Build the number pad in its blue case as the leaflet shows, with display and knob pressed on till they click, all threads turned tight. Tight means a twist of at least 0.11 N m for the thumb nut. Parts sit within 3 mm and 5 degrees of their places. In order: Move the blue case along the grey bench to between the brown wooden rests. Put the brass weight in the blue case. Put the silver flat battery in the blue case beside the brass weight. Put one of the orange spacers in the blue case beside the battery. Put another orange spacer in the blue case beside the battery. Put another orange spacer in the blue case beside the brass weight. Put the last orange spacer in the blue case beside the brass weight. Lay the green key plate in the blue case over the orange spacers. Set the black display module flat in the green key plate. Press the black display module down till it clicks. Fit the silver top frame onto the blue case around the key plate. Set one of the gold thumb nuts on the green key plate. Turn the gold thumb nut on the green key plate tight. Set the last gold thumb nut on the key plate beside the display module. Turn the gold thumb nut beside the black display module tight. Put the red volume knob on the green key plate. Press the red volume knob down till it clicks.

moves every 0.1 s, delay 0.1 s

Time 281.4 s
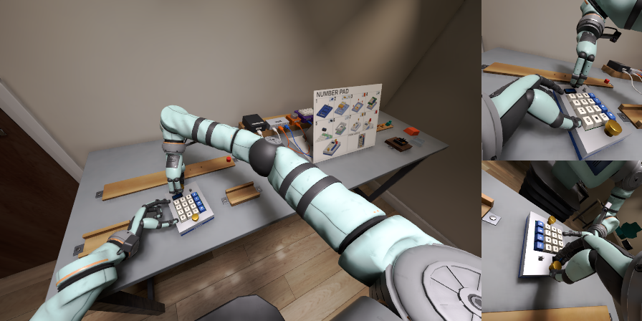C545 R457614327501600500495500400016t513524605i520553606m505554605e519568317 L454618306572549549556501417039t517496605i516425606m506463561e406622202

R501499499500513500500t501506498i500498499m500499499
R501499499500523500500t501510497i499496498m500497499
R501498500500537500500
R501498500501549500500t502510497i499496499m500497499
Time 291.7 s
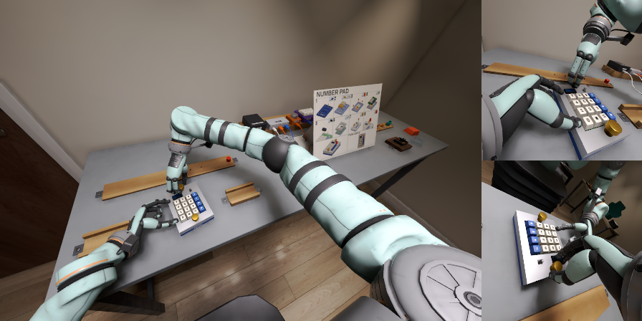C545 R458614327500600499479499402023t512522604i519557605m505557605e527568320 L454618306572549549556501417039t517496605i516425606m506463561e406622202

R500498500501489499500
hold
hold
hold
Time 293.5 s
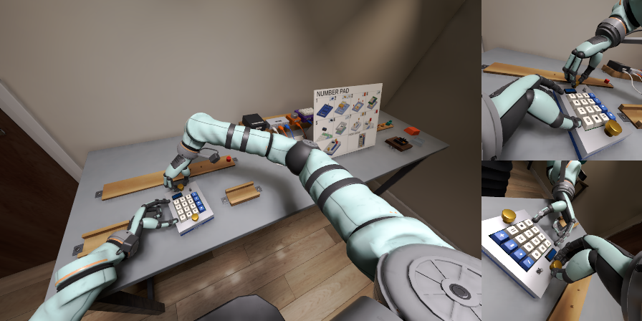C545 R458614327502600501414502449013t512528604i520553605m505554605e546572323 L454618306572549549556501417039t517496605i516425606m506463561e406622202

R500499500500554501500m500494498
R501499499500553501500
R501499499501553500500e491497500
R500499500501554500500
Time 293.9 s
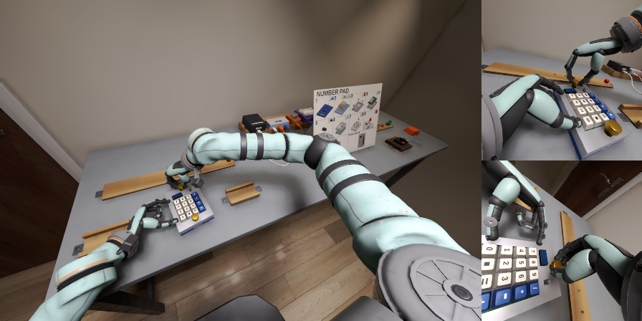C545 R458614327501600500407501537012t512528604i520553605m505553605e552568325 L454618306572549549556501417039t517495605i516425606m506463561e406622202

R500499500501554500500
R500499500500555500500
R500499501501555500500t501506499i499496500m500497499
R501498501501550500500
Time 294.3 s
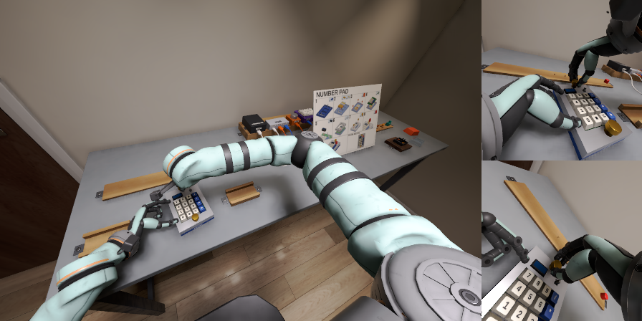C545 R458614327501600499464501593012t511528604i520553605m505552605e536565324 L454618306572549549556501417039t517495605i516425606m506463561e406622202

R501498500501531500500t504508498i499496499m500497499
R500499500501511500500t505510497i499495498
Rt506510497
Rm500499499
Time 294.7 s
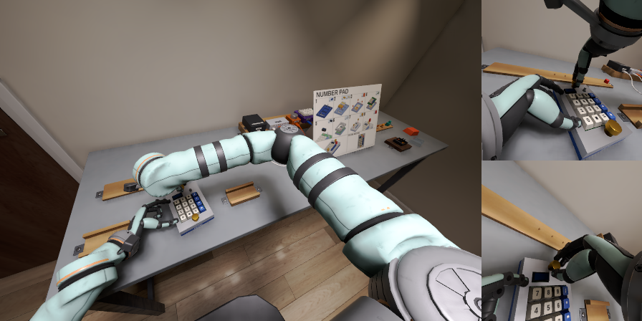C545 R458614327501600501501499600012t510527604i520552605m505551604e529562322 L454618306572549549556501417039t517495605i515425606m506463561e406622202

Rt506511496m500498499
Ri499494498
hold
Rt507511497
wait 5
R500499500499496500500t507511497m499499500
R500499500499490500500t503505499i499498499m500499500
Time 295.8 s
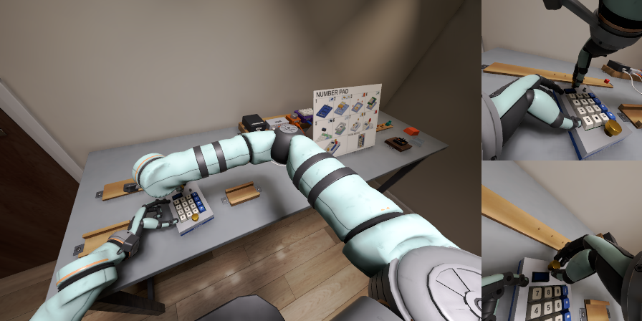C545 R458614327501600501500499600012t511527604i521552605m506550604e529562322 L454618306572549549556501417039t517495605i515425606m506463561e406622202

R500499500499480500500t499500500i500501500m500501500
R500499500499471500500t500499500
R500499500499463500500t500498500i500501500m500502500
R501499499499457500500t500498500i500502500m500503500e535509504
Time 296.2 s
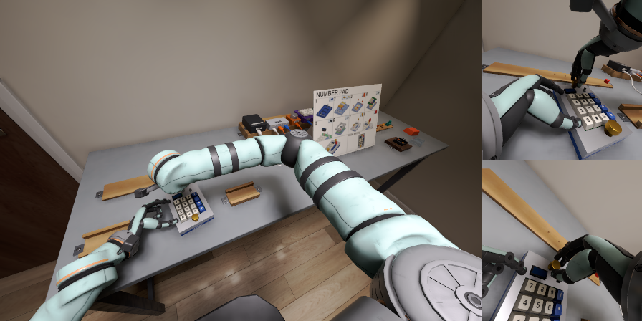C545 R458614327501600500466500594014t510525604i521554605m505551604e536566324 L454618306572549549556501417039t517495605i515425606m506463561e406622202

R501499499499454501500t500498500i500502500
R501499500499454501500i500502500m500502500
R501499500500454501500
R500499499499454501500
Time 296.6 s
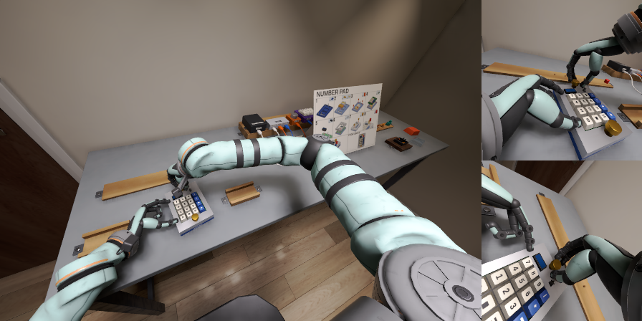C545 R458614327502600500414501550019t510524604i521556605m505554604e550569324 L454618306572549549556501417039t517496605i515425606m506463561e406622202

R500499500499454500500i500499500
R500499500499454500500
R501499500499454500500
R501499499500454501500
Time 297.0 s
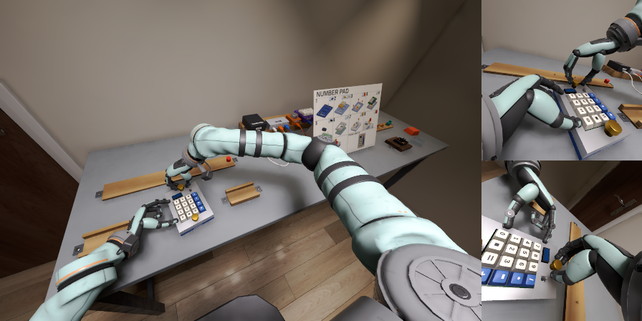C545 R458614327502600500403502474020t510523604i521556605m505555604e551570324 L454618306572549549556501417039t517496605i516425606m506463561e406622202

R500499499500454501500
R500498499499457500500m501498499
R500498498500473500500
hold
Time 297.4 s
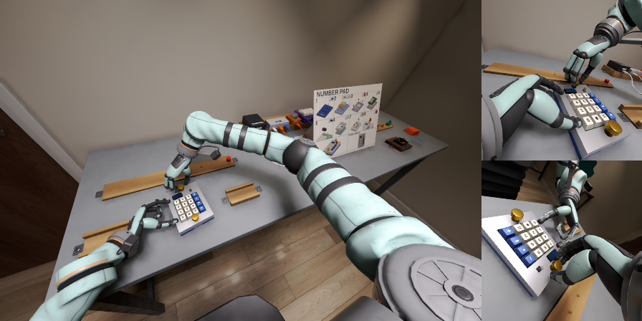C545 R458614327501600500433500426019t510523604i521556605m506555604e540571323 L455618306572549549556501417039t517496605i516425606m506463561e406622202

R501499500500499500500
hold
hold
Rm500498500
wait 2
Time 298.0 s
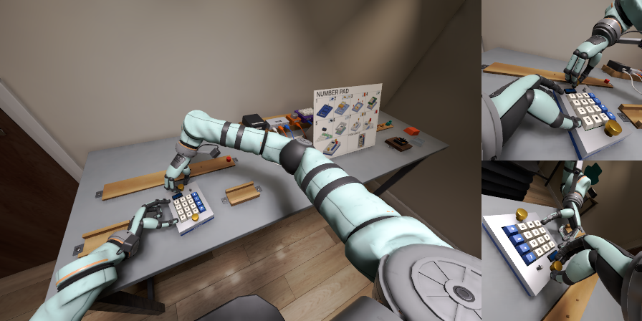C545 R458614327501600500434500425019t510523604i521556605m506555604e539571323 L454618306572549549556501417039t517495605i516425606m506463561e406622202

R501499500500501500500t502504500i499496500m499502501
R500499500500502500500
R500499499500503500500t502500500i499500500m499501500
R500499499500505500500t501504499i500499499m500497499
R500499500500513500500t502509497i499497498m500494498
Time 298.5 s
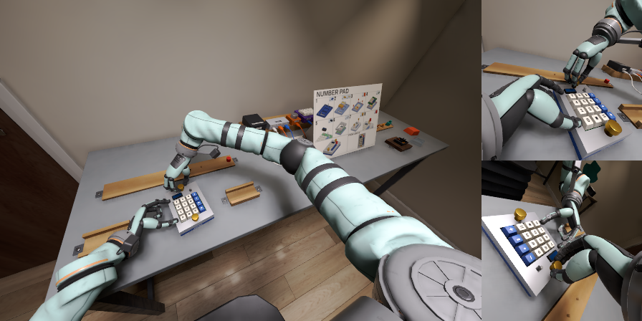C545 R458614327501600500431500428017t512525604i520554605m505556605e541572323 L454618306572549549556501417039t517496605i515425606m506463561e406622202

R500499500500522500500t501508498i500497499m500496499
R501499499501528500500t501508498m500497499
R501498499501530500500t502509497i500497499m500496499
R500498500500531500500t503511496i499495499m499494498
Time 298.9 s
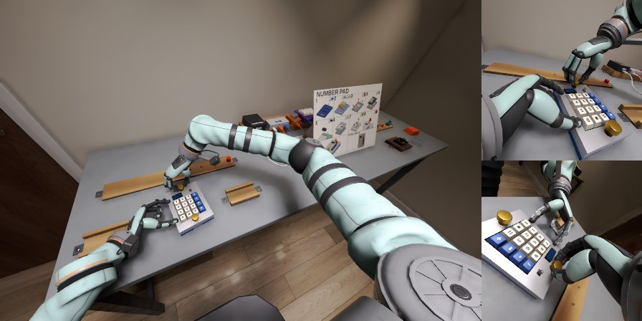C545 R458614327501600501410501456013t511528604i520553604m506554604e549571324 L454618306572549549556501417039t517496605i515425606m506463561e406622202

R500499500500531500500
R500499499500531500500t504512497i499494499m499493498
R500499500500529501500
R500499500500518501500t505512496
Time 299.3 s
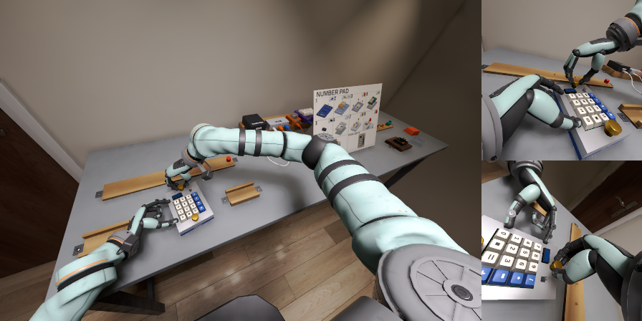C545 R458614327501600500400501496012t510528603i520552605m505554604e553568325 L454618306572549549556501417039t517495605i515425606m506463561e406622202

Rt506514495i498494498m500493497
Rt506516494i498493497m500492496
Rt507517493i498492497m500491496
hold
